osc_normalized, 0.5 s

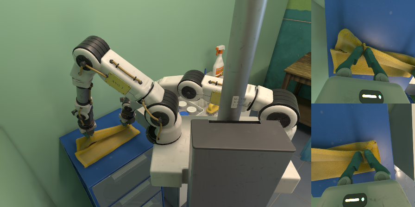R 304 405 66, 31 33 -89, 72 -69 0, 4. L 204 565 76, 24 23 -94, 65 -76 -3, 3. Camera -457 126 748, 80 12 -59, 10 -99 -6

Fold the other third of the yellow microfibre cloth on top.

[-0.055, -0.045, -0.076, -0.021, 0.026, 0.131, 0.84, -0.227, -0.177, -0.130, 0.232, -0.277, 0.176, 0.85]
